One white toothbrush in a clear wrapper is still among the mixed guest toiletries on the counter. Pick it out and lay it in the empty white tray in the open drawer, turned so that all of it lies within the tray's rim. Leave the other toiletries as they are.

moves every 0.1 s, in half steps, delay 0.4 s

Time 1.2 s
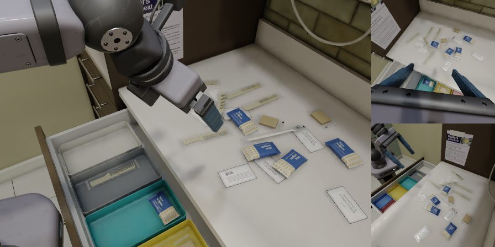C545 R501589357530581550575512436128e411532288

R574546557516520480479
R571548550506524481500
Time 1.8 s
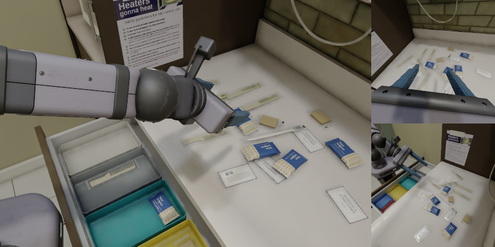C545 R523602374550559564569518430092e423532294

R532524524491514495500
R534526524488514497482
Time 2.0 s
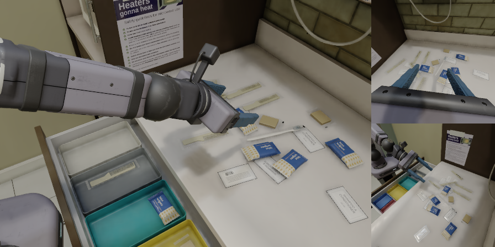C545 R530607378558557558563514423077e429533298

R544534525484518498500
R551544526482524502482
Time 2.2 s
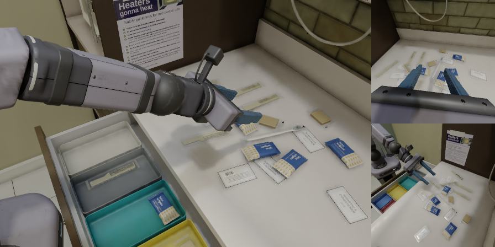C545 R535611381564557552558509419073e434535303

R553552526479526506500
R553556526481526508500
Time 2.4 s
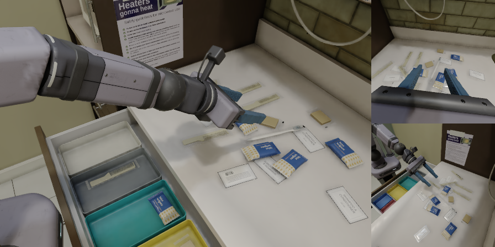C545 R538614383567557547554505416058e437536307

R548556523485524510500
R542554521489518511500
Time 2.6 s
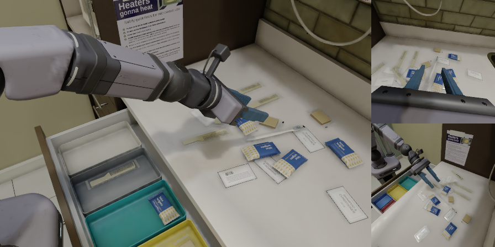C545 R543618386571560538547500412040e441539312

R536548518495510508500
R533540514500506502500
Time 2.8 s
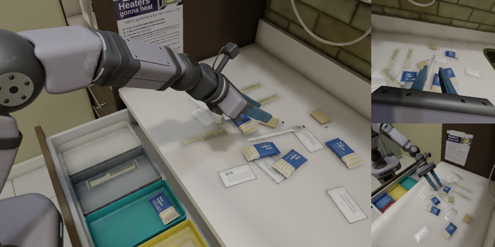C545 R549624389572564526538494408037e447544320

R525528507
R515518506
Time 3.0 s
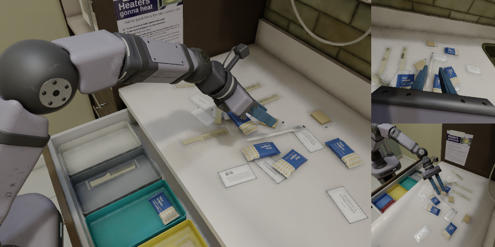C545 R554631391571569516531490405037e453552327

R508508503
R502504500
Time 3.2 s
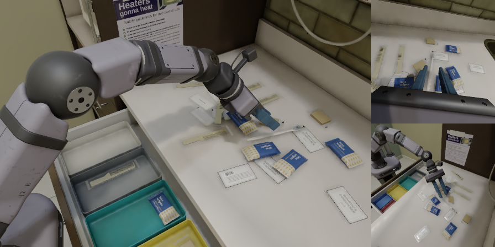C545 R558636393569571513528490405037e457559332

hold
hold
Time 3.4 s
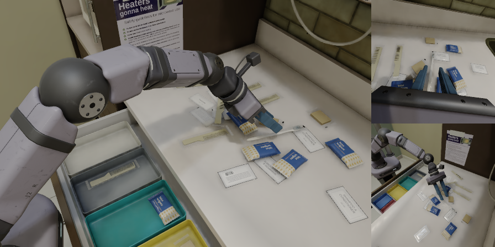C545 R560639394570571512527490404037e460562334

hold
R500502502
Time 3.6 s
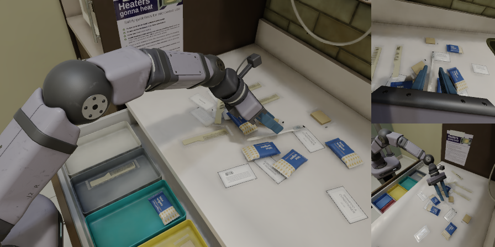C545 R560639394570571512527490404037e460563334

R502508502
R502510504498500500500
R502510504
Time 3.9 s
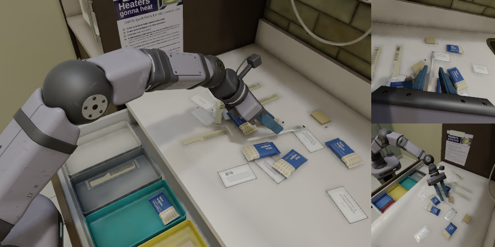C545 R560640394570570513527490404037e460563334

R500510504
R500512502498500500500
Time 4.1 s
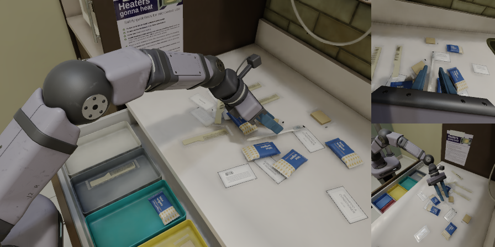C545 R560640394570570513527490404037e460564334

R500512500
R500510500
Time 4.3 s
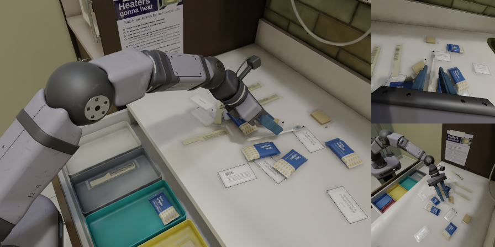C545 R561641394570571512527489404037e461565335

R500510500
R500510500
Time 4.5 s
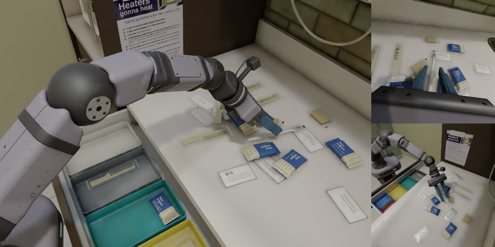C545 R561642395570571512527489404037e461565335

R500512502
R500512502
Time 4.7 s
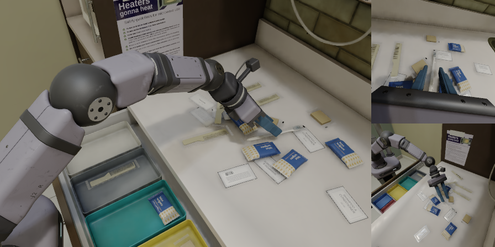C545 R561643395570571511527488405037e461566336

R500512500
R500510500
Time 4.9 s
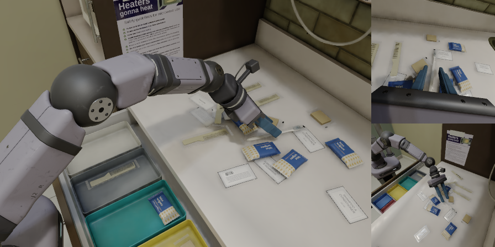C545 R561645395570571511527488405037e461566336

R500512500
R500500500
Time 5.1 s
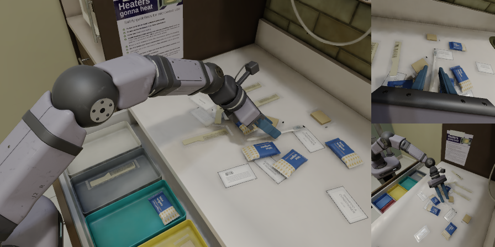C545 R561646395570571511527488405037e462567336

hold
hold
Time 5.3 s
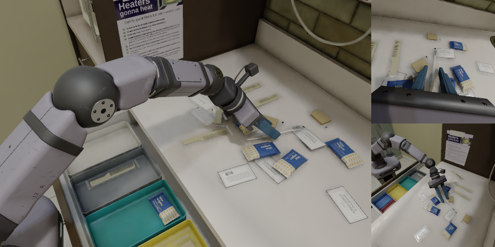C545 R561647395570570511527488405037e462568336

hold
hold
